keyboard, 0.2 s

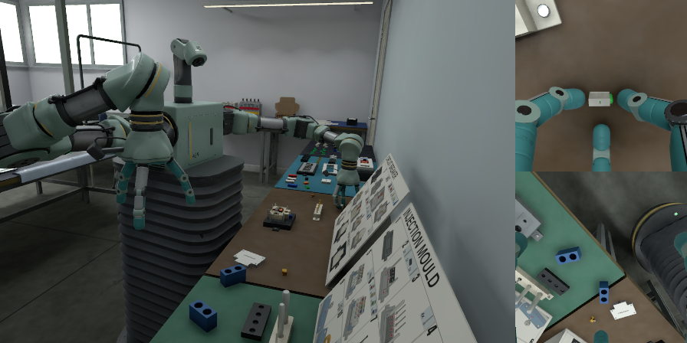R -200 244 614, 0 100 0, -6 0 100, 142, tips 0 -82 147, 71 41 147, -71 41 147. L 363 466 1247, 0 100 0, 2 0 100, 37, tips 0 26 147, 23 -13 147, -23 -13 147. Base. Camera 485, 1 26 96, 100 -4 0

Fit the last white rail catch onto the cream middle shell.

-
